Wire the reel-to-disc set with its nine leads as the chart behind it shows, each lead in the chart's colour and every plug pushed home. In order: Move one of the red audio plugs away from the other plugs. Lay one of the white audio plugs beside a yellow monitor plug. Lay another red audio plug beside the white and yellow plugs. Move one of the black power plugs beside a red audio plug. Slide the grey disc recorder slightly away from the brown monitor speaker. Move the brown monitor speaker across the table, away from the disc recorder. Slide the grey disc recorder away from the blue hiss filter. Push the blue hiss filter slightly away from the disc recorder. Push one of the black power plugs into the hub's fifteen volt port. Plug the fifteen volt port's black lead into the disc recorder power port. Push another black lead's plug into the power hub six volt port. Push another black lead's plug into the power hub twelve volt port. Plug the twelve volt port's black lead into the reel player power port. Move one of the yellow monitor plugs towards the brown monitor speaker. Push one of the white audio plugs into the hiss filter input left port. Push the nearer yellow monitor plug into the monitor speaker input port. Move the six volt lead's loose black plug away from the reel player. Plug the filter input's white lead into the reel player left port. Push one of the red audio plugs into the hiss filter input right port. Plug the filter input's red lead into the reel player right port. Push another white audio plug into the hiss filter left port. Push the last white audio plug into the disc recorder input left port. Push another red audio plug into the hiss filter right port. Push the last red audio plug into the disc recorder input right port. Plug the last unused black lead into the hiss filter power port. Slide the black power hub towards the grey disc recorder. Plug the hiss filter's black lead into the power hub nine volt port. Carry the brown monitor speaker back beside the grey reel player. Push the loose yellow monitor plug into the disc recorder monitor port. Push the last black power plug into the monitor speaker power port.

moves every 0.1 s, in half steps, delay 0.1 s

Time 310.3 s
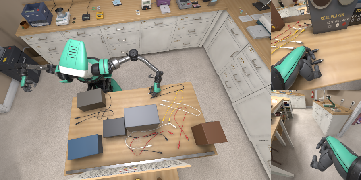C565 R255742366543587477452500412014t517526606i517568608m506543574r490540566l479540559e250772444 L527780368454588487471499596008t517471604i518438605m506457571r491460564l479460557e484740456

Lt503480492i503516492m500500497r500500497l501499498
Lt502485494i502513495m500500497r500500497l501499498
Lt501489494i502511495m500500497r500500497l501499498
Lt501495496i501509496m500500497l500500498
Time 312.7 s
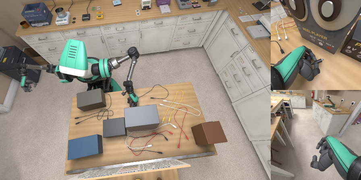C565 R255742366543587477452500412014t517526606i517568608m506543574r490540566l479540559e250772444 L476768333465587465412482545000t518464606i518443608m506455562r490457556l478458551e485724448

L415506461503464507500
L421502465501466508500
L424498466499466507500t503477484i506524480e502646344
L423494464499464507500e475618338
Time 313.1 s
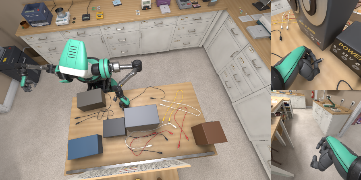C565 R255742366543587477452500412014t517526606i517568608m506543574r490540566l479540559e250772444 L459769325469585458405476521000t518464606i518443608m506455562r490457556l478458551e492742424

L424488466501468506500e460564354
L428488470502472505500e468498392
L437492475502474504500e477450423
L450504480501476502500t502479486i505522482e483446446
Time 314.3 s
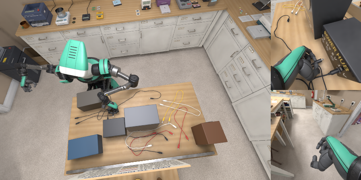C565 R255742366543587477452500412014t517526606i517568608m506543574r490540566l479540559e250772444 L437772314481584449405471488001t517465606i518443608m506455561r490456555l478457550e483749387

hold
hold
R502498499
R513490494500498500500
R527478486497496499500
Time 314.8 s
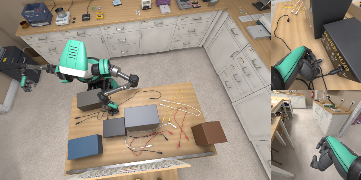C565 R256741366543587477452500412014t517526606i517568608m506543574r490540566l479540559e249771443 L437772314481584450405471488001t517465606i518443608m506455562r490457555l477458550e484749387

R546460475495492498500e479468487
R563448464493490499500e473450483
R577450457493488499500
R585460454494486496500
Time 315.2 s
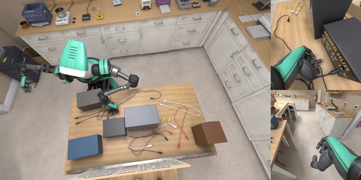C565 R268732359545586476458497409014t517526606i517568608m506543574r490540566l479540559e244762438 L437772314481584450405471488001t517465606i518443608m506455562r490457555l477458550e484749386

R588476453493486494500
R591490449491486495500
R593498448492486497500
R595500447492486497500e480470445
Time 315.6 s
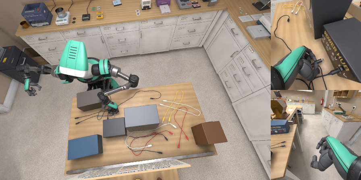C565 R284729350549584477466494406014t517526606i517568608m506543574r490540566l479540559e240757432 L437772314481584450405471488001t517465606i518443608m506455562r490457555l477458550e484749386

R596500449493488494500e483468437
R596498449491488495500
R595502447493488494500
R594500446493486494500
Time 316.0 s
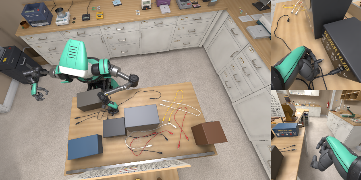C565 R307729338554581478476490403014t517526606i517568608m506543574r490540566l479540559e236747415 L437772314481584450405471488001t517465606i518443608m506455562r490457555l477458550e484749387

R595498447493486494500
R595498447491488495500 Lt500490496i503514489m500500501l501500500
R595498447491488495500
R595498447493488494500
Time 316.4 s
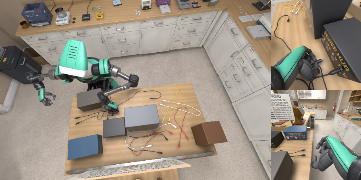C565 R327729328558579480485486402014t517526606i517568608m506543574r490540566l479540559e238739395 L437772314481584450405471488001t517465607i519444608m506455562r490457555l478458550e484749387

R595500447493488494500e531474406
R594500446493488494500e536474412
R593498448491488495500
R593498448493488494500
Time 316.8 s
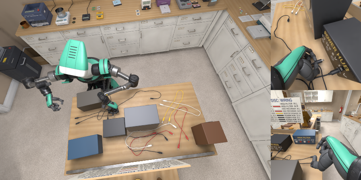C565 R345729318562576483493484402014t517526606i517568608m506543574r490540566l479540559e243735380 L437772314481584450405471488001t517465607i520444608m506455563r490457555l478458550e484748387

R594498446493486494500
R594500446493486494500
R594500446493488494500
R592500446493488494500e564494437
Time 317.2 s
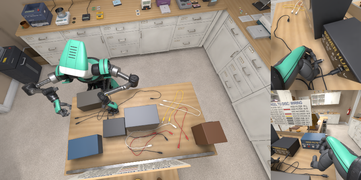C565 R365729308567573487503480402014t517526606i517568608m506543574r490540566l479540559e255732362 L437772314481584450405471488001t517465607i520444608m506455563r490457555l478458550e484749387

R592500446493488494500e565490445
R592498446492488492500
R594498446494488492500
R593500444495488493500
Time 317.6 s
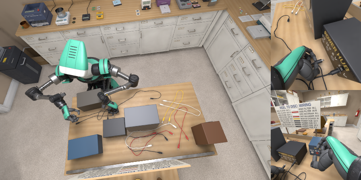C565 R388728296571570492513476404014t517526606i517568608m506543574r490540566l479540559e273731347 L437772314481584450405471488001t517465607i520444608m506455563r490457555l478458550e484748387

R593500444493488494500
R592500446493488494500e583504466
R592500446495488493500e586498473
R591502445495488493500
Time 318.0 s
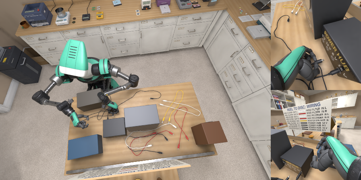C565 R405729287574567497521473406014t517526606i517568608m506543574r490540566l479540559e287732341 L437772314481584450405471488001t517465607i520444608m506455563r490457555l478458550e484749387

R587510444494488492500
R583526446495488493500
R578540444495488493500e591522493
R572552445495488493500e591528499
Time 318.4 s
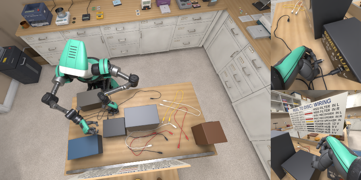C565 R427733276577563505530469410014t517526606i517568608m506543574r490540566l479540559e312735337 L437772314481584450405471488001t517465607i520444608m506455563r490457555l478458550e484748387

R557558451495492493500
R541556464496494495500 Lt501490496
R521546478
R506532489497500499500
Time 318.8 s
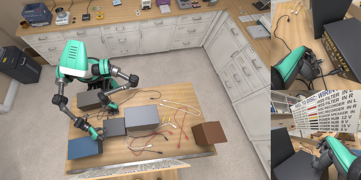C565 R436743269579561508535467412014t517526606i517568608m506543574r490540566l479540559e324741338 L437772314481584450405471488001t517465607i520444608m506455563r490457555l478458550e484749387

R500516496
hold
hold
hold
R497502499
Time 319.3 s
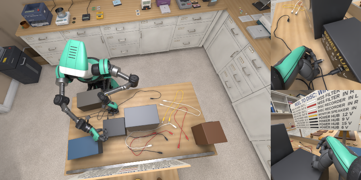C565 R437746268579561507534466412014t517526606i517568608m506543574r490540566l479540559e326744338 L437772314481584450405471488001t517465607i520444608m506455563r490457555l478458550e484749387

R497508499
R500512500
R501514502
R501514502
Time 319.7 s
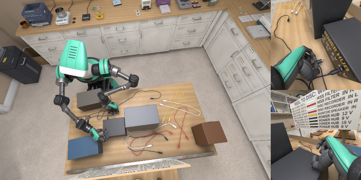C565 R437748268579560507534466412014t517526606i517568608m506543574r490540566l479540559e325745338 L437772314481584450405471488001t517465607i520444608m506455563r490457555l478458550e484749387

R498514501
R500516500
R502516499
R504518498t497497501
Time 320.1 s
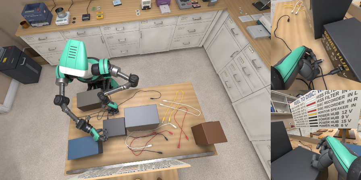C565 R436749268579560507534466412012t520528606i517568608m506543574r490540566l479540559e325746338 L437771314481584449405471488001t517465607i520444608m506455563r490457555l478458550e484749387

R504518500
R504518500t495496501 Lt502490496
Rt494495501
hold
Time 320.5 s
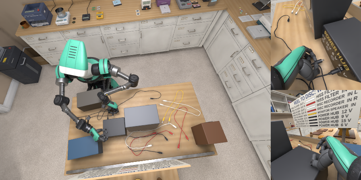C565 R436750268579560508534467412011t521529605i517568608m506543574r490540566l479540559e325746338 L437772314481584449405471488001t517465607i520444608m506455563r490457555l478458550e484749387

Rt492494502
Rt492493502
R506520499t491493502 L500500496503498501500
Rt491492502 L500498489507498501500
L499498483512498501500e489486481
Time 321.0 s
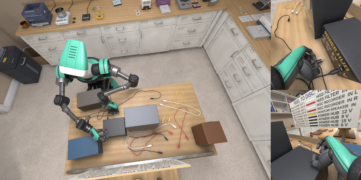C565 R436749268579560508534467412012t520529606i517568608m506543574r490540566l479540559e325746338 L437771314481585451405471486001t517465607i520444608m506455563r490457555l478458550e483749385

Rt490491502 L500500474517496504500e484470474
Rt490491501 L500498474519496503500e482466473
Rt489490501 L499498478516496502500e487474480
R504524498 L501498487509498500500e490484487
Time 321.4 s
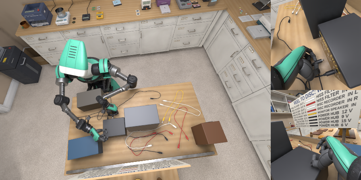C565 R436749268579560508534467412012t519528606i517568608m506543574r490540566l479540559e325746338 L436771310480590460406471481001t517466607i520444608m506455563r490457555l478458550e480744381

L501500493e495492493
R504524498t489489501
Rt489489500
hold
